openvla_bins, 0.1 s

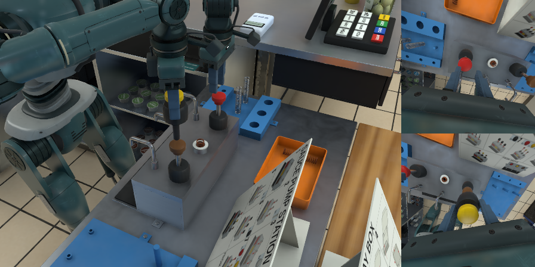R -54 -59 761, 2 78 63, 8 62 -78, 51. L 41 -127 949, 1 77 63, -42 58 -70, 34. Base. Camera 1567, -1 -77 -63

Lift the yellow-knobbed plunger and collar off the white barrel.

120 138 116 128 133 133 98 121 141 120 128 128 128 78 128 128 128
